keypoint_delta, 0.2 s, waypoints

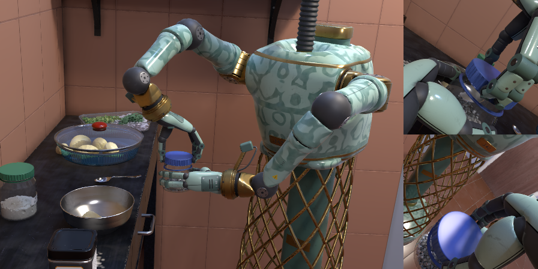R -30 390 1009, 0 100 0, 97 0 26, 56, tips 14 6 105, 17 75 105, 3 72 105. L -26 431 1017, -57 18 80, 81 0 58, 61, tips 12 -8 104, 19 -83 106, 3 -82 105. Camera 559, 2 31 95, 100 -6 0

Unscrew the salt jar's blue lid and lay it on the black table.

R501500501513500503483501496t503534493i499475498m501491498 L501499500487498491512499509t505464491i499517502m500515499
